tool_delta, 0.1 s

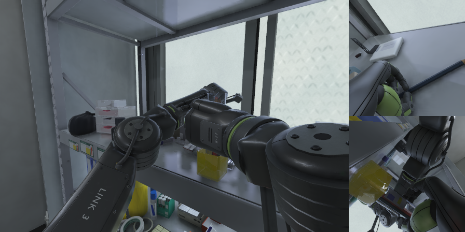R 85 56 320, 39 -9 92, -92 0 39, 32, tips 15 23 124, 24 69 125, 6 70 125, -10 43 56, -22 42 51. L 136 177 634, 10 98 17, 25 14 -96, 0, tips 18 -36 106, 19 -54 108, 6 -44 66, -10 -41 59, -21 -41 53. Camera 1494, 0 14 99, 100 0 0

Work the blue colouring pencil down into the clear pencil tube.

R500500500500500500485t501511498i499494499m500495498r500500500l500500500 L501499494500500500500t500496499i501504498m500499499r500499499l501500500
